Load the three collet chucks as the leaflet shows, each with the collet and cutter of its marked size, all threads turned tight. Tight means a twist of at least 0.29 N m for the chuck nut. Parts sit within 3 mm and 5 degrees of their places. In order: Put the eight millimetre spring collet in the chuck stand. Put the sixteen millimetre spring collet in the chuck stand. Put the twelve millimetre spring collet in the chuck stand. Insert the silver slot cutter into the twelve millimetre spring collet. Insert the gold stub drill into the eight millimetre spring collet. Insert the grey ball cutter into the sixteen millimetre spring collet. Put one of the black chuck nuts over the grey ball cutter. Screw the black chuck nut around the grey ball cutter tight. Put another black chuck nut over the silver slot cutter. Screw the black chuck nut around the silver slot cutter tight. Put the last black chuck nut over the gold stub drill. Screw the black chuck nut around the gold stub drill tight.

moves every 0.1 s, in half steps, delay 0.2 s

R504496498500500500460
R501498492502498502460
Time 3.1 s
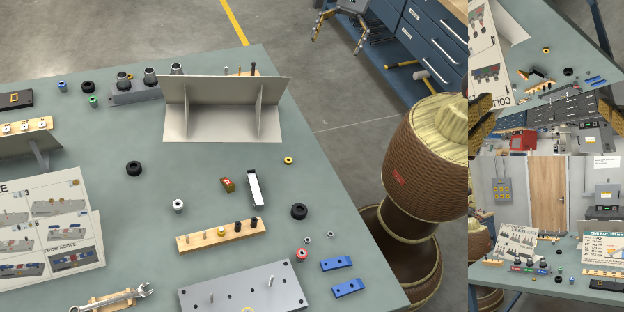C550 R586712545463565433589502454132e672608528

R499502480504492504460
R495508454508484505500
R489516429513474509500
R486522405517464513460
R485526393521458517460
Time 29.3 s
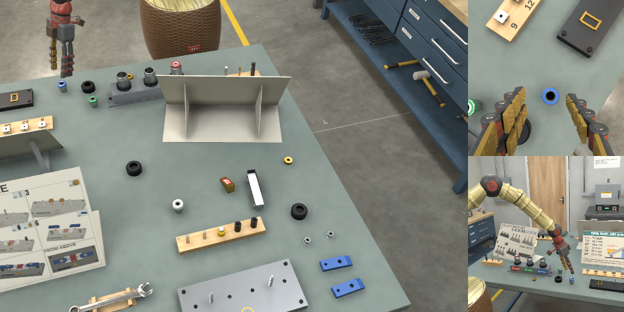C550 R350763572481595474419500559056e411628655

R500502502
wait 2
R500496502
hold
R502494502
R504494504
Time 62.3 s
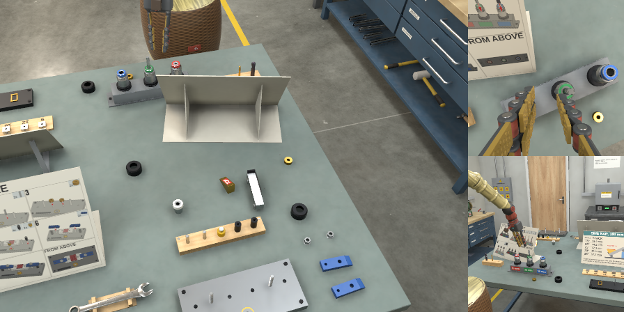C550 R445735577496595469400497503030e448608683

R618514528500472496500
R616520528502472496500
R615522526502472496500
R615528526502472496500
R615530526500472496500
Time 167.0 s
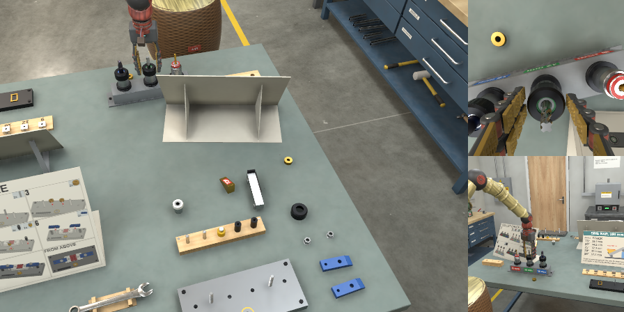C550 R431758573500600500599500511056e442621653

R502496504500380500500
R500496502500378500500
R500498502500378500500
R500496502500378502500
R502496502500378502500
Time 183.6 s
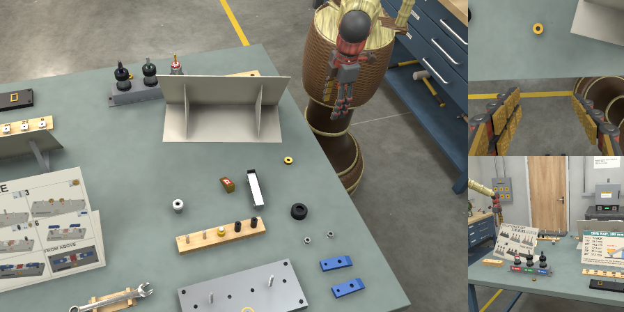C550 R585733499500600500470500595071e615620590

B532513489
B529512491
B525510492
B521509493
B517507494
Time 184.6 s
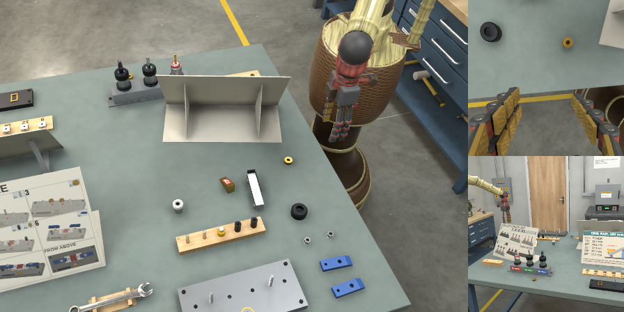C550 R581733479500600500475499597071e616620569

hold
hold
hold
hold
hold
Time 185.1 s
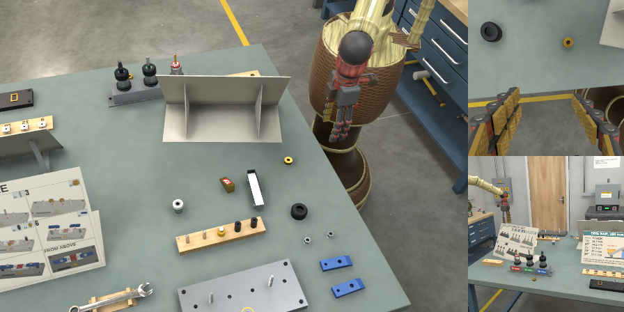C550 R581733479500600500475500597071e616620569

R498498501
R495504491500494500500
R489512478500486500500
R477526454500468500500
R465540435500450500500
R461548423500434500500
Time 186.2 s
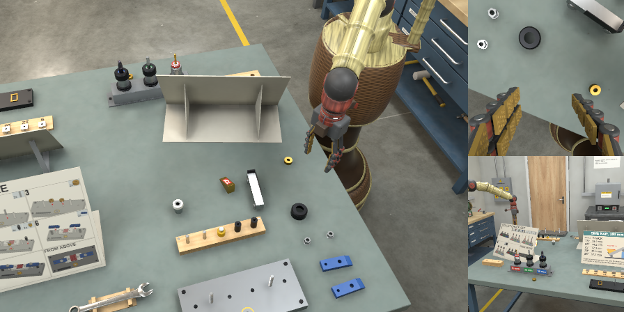C550 R571747458501600502424499565071e607638548

R468560435498426501500
R472562442498434501500
R479560457497448500500
R486552475496460501500
R494536490497474503500
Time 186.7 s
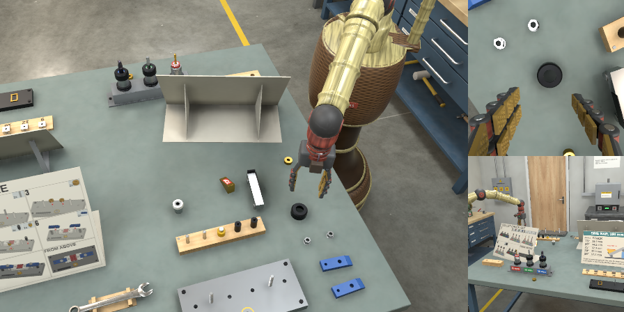C550 R563762441500600502400500505071e600659533

R497522497497486503500
R501510502498494501500
hold
hold
hold
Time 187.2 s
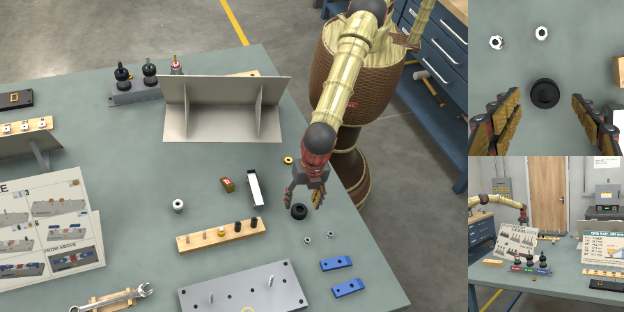C550 R561771437500600501401500484071e599667530

R503504503500500500491
R502514506
R504530507
R502540509
R502540506
R501532504
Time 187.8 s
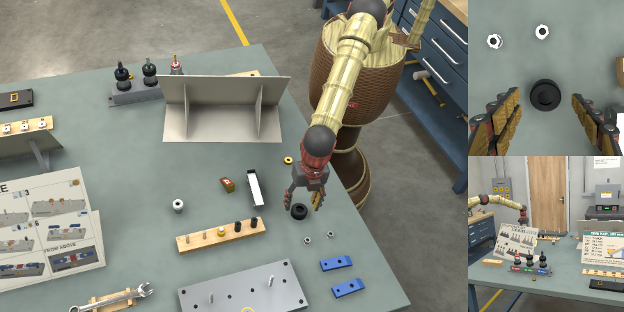C550 R561775437500600501401500484071e599669529

R501518502
R501510504
hold
hold
hold
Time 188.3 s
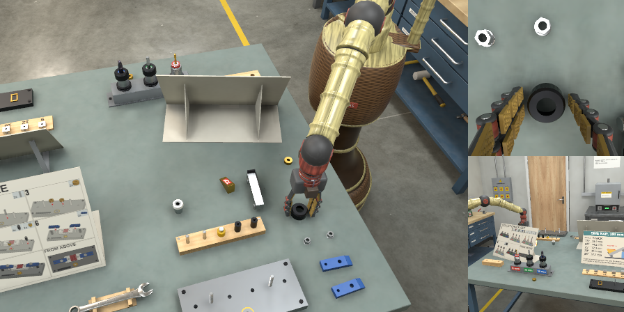C550 R561783438500600501401500484062e598672528

R501496502500500500474
hold
hold
hold
hold
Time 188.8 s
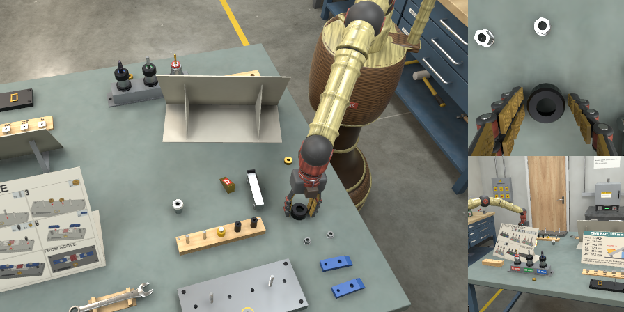C550 R561783438500600501401500484062e598672528

hold
hold
hold
hold
hold
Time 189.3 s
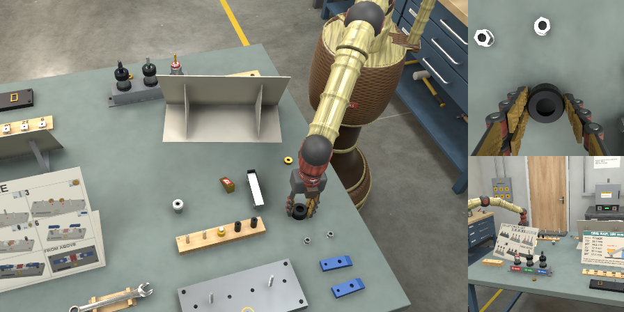C550 R561783438500600501401500484049e598672528

hold
hold
R501484504
R501468504
R501450502
R501446502
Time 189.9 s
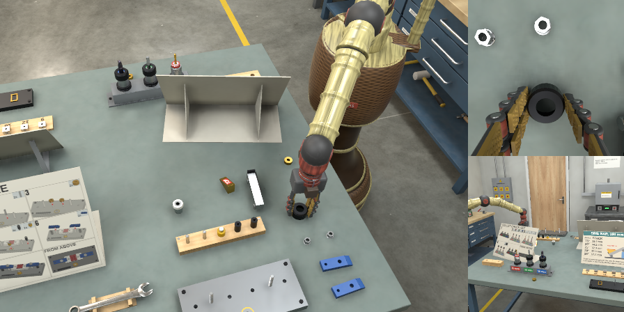C550 R561782438500600501401500484048e598672528

R501462502
hold
hold
hold
hold
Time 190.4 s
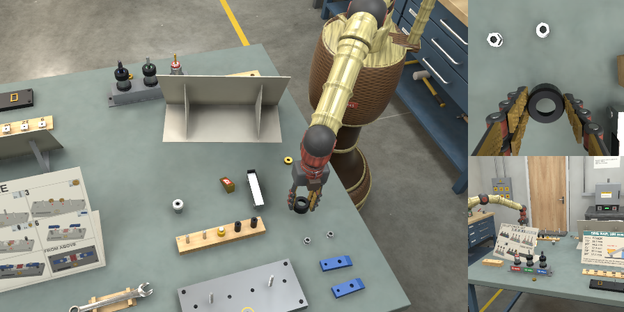C550 R561774438500600501401500484048e599668530

hold
hold
R502494506
hold
hold
hold
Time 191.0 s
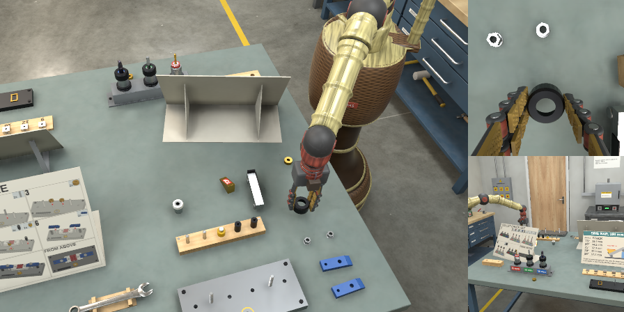C550 R561774438500600501401500484048e599668530

R500482503500498500500
R498464504500496500500
R489434509500490500500
R480412520500486500500
R465398530500484500500
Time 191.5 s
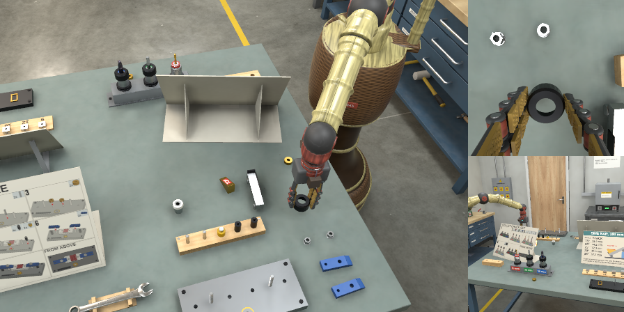C550 R561770438500600501402500482048e599666530

R450396540500482500500
R441404548500482500500
R433412554500482500500
R431420561502480499500
R428422567500480500500
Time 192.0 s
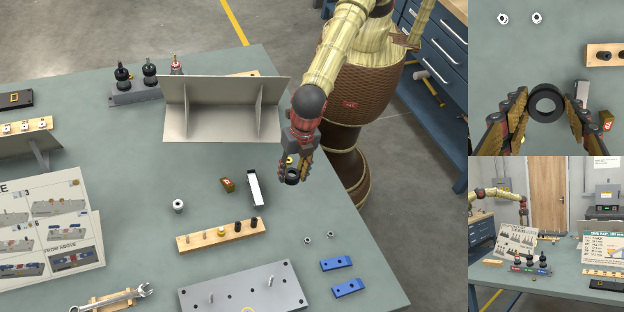C550 R549747447500600500406500467048e596654538

R428426569501478502500
R429430574501478502500
R429436577501478502500
R428440579500478500500
R430442581500476500500
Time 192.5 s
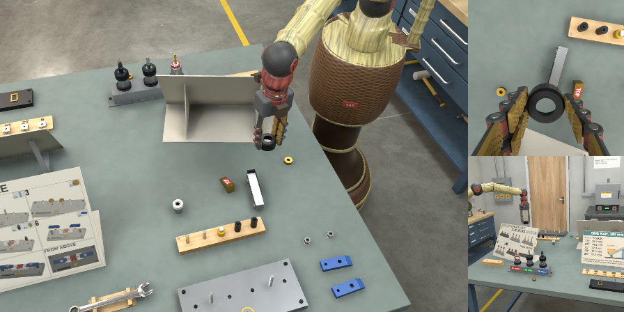C550 R531729463500600500413500450048e589644550

R429446584501476502500
R431448585501476502500
R433452588501476502500
R433452591501474502500
R433456594501474502500
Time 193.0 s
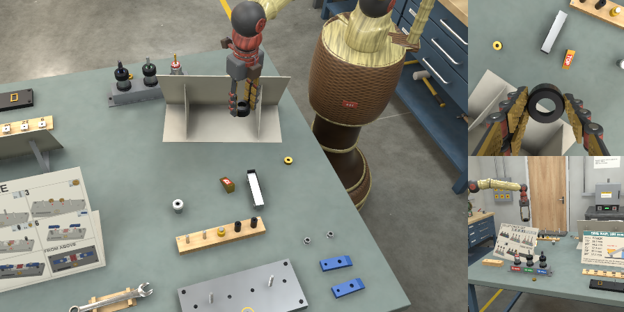C550 R512716484500600499426500433048e583637561

R434458595501476502500
R436460594501476502500
R438464597501476502500
R440468599501476502500
R441474603501476502500
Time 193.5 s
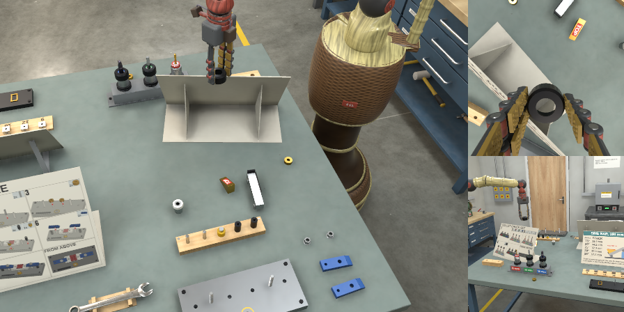C550 R494707507500600500443499418048e577632573

R442476605501478502500
R445480608501478502500
R447484608501478502500
R449492609501480502500
R452500610501482502500
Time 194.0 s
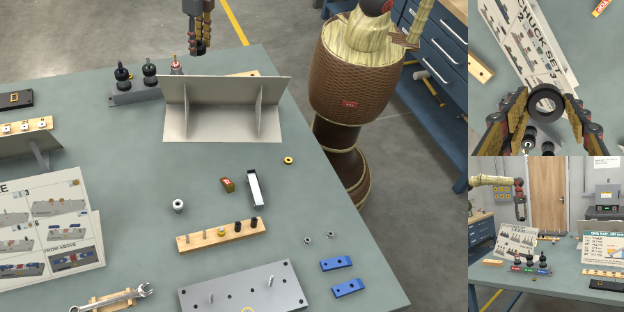C550 R478702533499600499460499408048e571631584

R454510610501482502500
R456520609501482502500
R462534606501482502500
R467550599501484502500
R475568587501484502500
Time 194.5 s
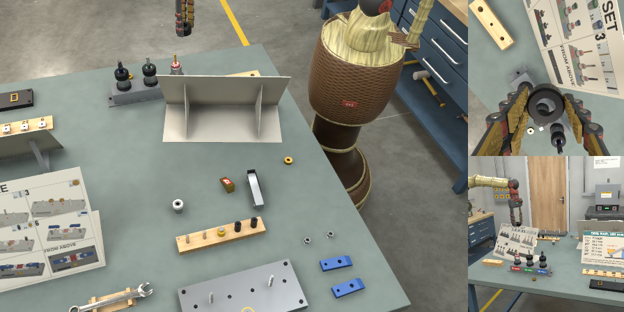C550 R465705560499600499476499403048e566631596

R479582573501482502500
R487590553501482502500
R493586535501484502500
R498574520501488502500
R503558510501490502500
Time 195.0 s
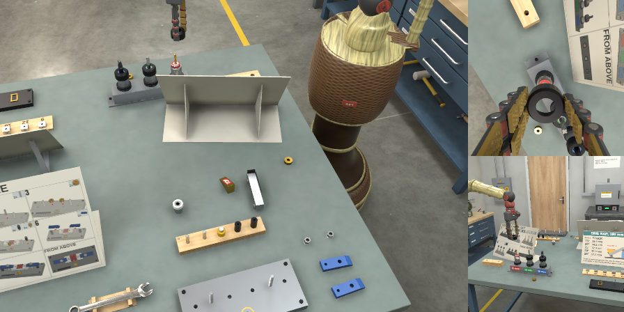C550 R459725578499600499491499400048e561635604

R504540505500492500500
R503522503500494500500
R503508503
hold
hold
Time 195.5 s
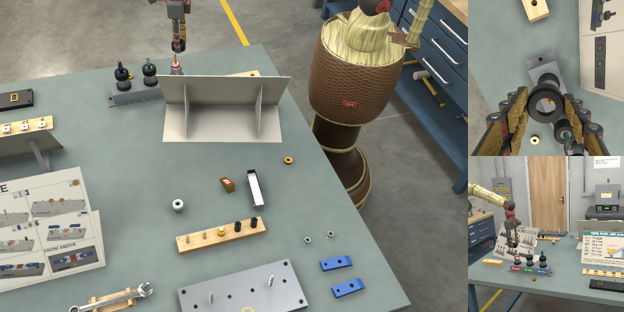C550 R459737580499600500499500400048e558638604

hold
hold
R503496500
R504496499
hold
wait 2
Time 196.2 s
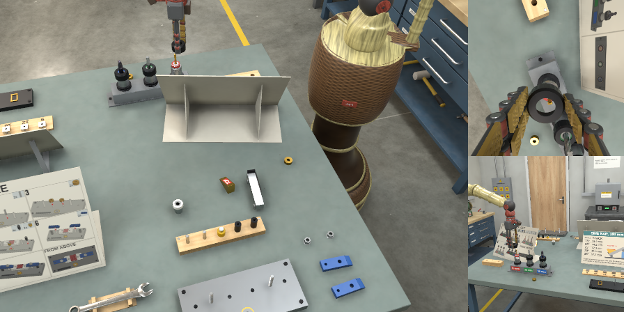C550 R459738580499600500499500400048e558638604

R493500498498500501500
R485508495
R482526494
R489542496
R497550500
R501546502
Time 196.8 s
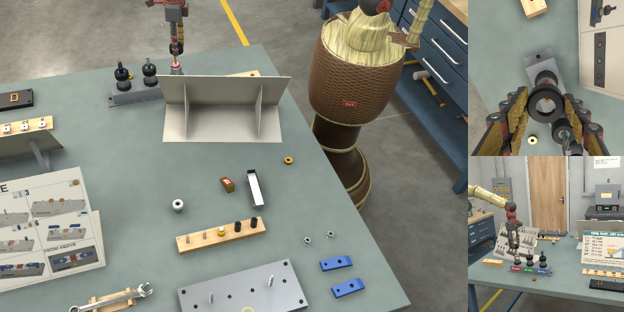C550 R456740579499600500499500400048e555641604

R504540502
R504536502
R501528502
R503520503
R504512502
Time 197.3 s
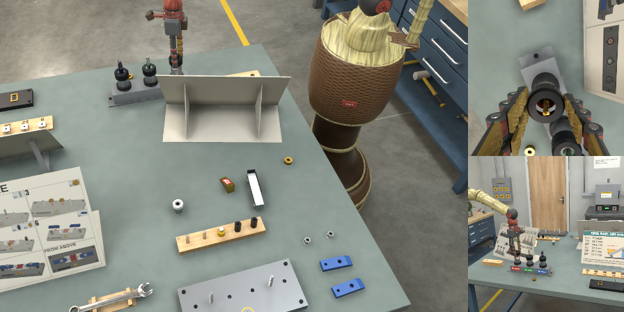C550 R455753578499600499499499400048e552646603

R504506502
hold
hold
R504500502497546500500
R503498500497592500500
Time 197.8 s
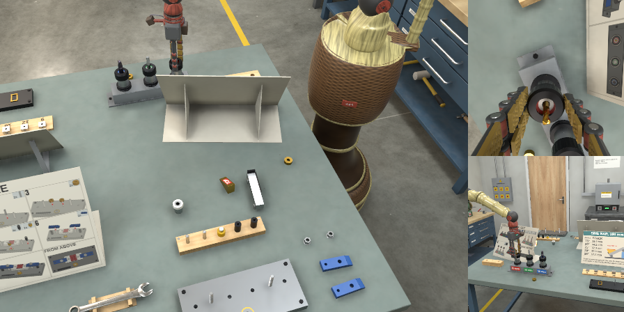C550 R455757579499600500499500400048e551648603

R503498500497616500500
R503498500494618500500
R503498500494620500500
R503498500494620500500
R503498500496618501500
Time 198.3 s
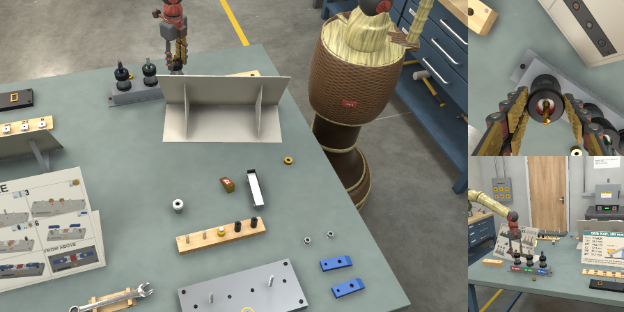C550 R455757578499600501434500425048e551648602

R503498500496618501500
R503498500496618501500
R503498500496618501500
R503498500498618501500
R501498502497618500500
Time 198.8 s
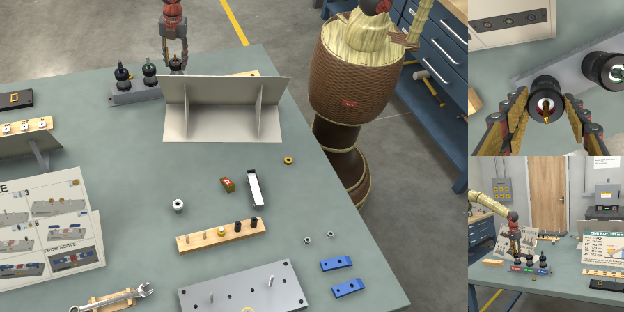C550 R455757579499600500402499519048e551648602

R501498502497618500500
R501496502496618501500
R501496502496620501500
R501496502494620500500
R501496502494618500500
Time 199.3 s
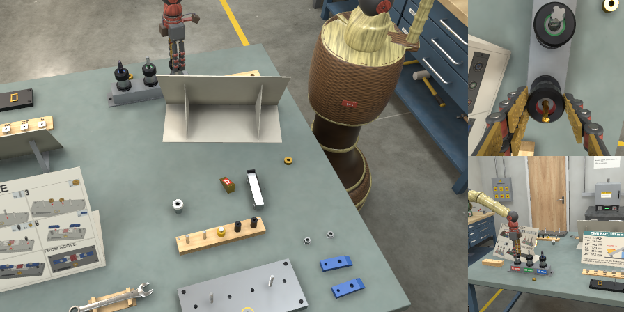C550 R455757579498600500475499597048e551648602

R501496502494618500500
R503496503494618502500
R503496503494618502500
R503496503494618502500
R503496503496618501500
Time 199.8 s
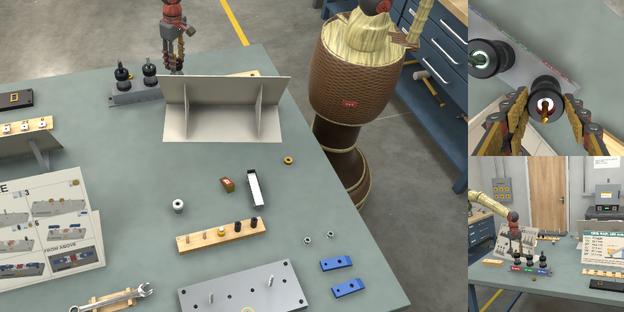C550 R455757579499600501563500577048e551649602

R503496503496620501500
R504496502497620503500
R504496502497618503500
R504496502498618501500
R504496502498618501500
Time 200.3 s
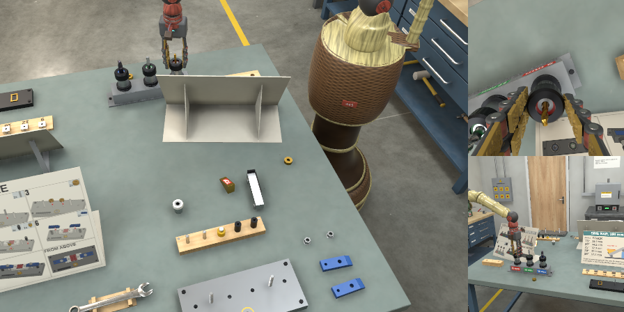C550 R455757579499600499599500485048e551648603

R504496502497610500510
R504496502497572500509
hold
hold
R503496503500500500500
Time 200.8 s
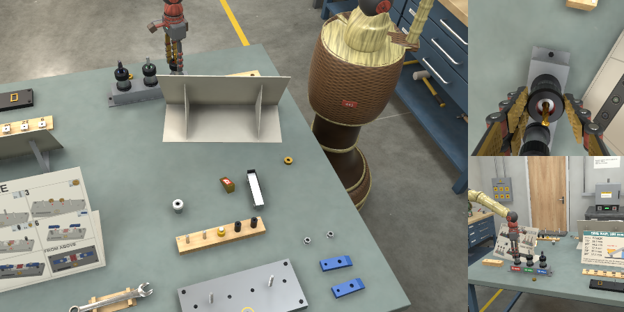C550 R455757579498600499548500412048e552647603

hold
hold
hold
R503496500500452500500
R503496500501406502500
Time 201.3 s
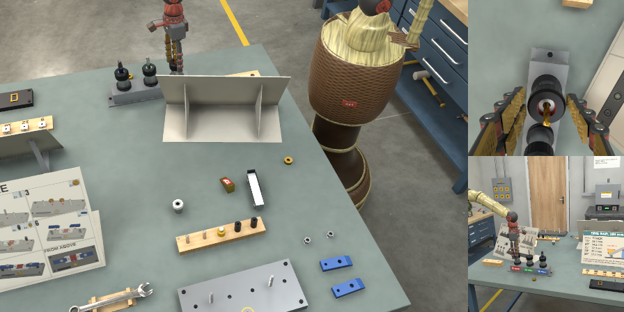C550 R455757579498600500546500411057e552648603

R503496500501380502500
R504496502503378500500
R503496503503378500500
R501496502501380502500
R503496500501380502500
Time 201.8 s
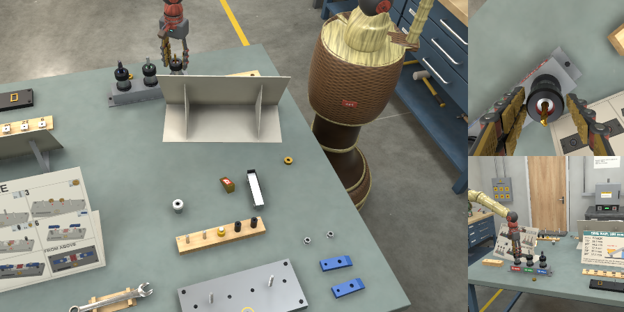C550 R455757579499600499597501475057e552648603

R504496502501378502500
R504496502504378502500
R503496503504380502500
R501496502501380502500
R501496502501378502500
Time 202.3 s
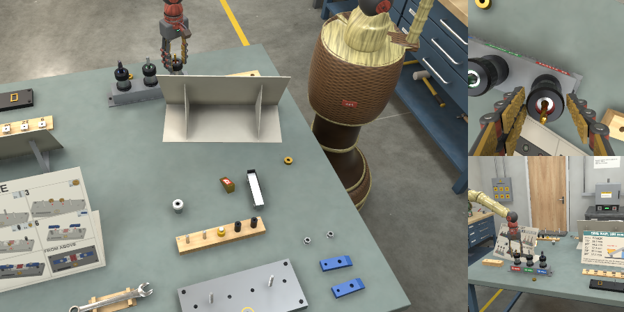C550 R455757579498600500569502572057e552648603

R501496502501378502500
R504496502504378502500
R504496502504380502500
R503496500503380500500
R503494500501378502500
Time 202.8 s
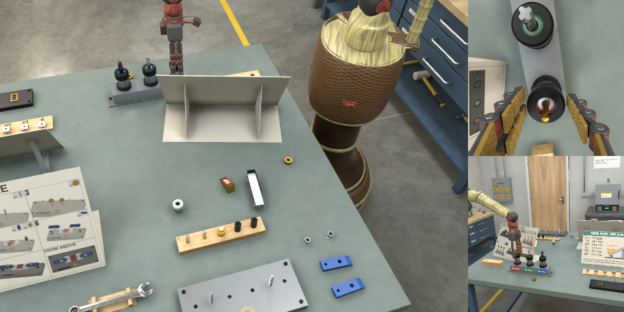C550 R455757579498600499471500596057e551648603

R501496502501378502500
R504496502503380503500
R504496502504380502500
R503496500503378500500
R501496502501378502500
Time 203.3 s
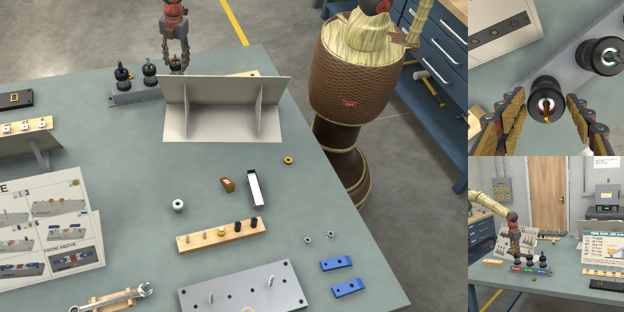C550 R455757578498600499402498521057e551648603

R501496502501380502500
R504496502501388502479
R504496502501426502500
R503496500501468502500
hold
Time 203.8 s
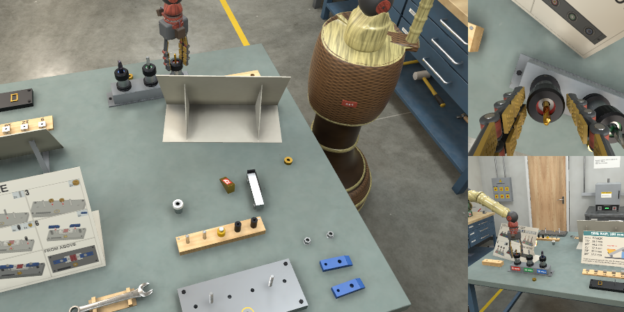C550 R455757578499600499430498428057e551648603

R503496500500500500500
hold
hold
hold
hold
